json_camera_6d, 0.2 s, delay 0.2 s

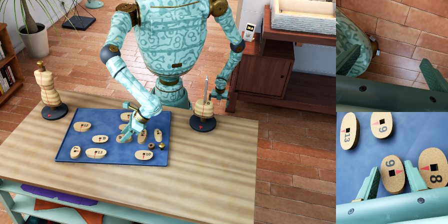R -200 108 1410, -64 65 41, -5 -56 82, 46. L 356 -51 2218, 0 76 65, 98 14 -16, 110. Base. Camera 1862, 0 -76 -65
{"right": {"position": [-0.200, 0.108, 1.410], "rotation": [-0.769, -0.504, -0.393, -0.051, -0.564, 0.824], "gripper": 0.046}, "left": {"position": [0.356, -0.051, 2.218], "rotation": [0.211, -0.636, 0.742, 0.978, 0.139, -0.159], "gripper": 0.110}, "base": [0.000, 0.000, 0.000]}

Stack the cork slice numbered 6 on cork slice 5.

{"right": {"position": [-0.200, 0.102, 1.406], "rotation": [-0.769, -0.500, -0.398, -0.060, -0.564, 0.824], "gripper": 0.043}, "left": {"position": [0.355, -0.051, 2.218], "rotation": [0.211, -0.636, 0.742, 0.978, 0.139, -0.159], "gripper": 0.110}, "base": [0.000, 0.000, 0.000]}
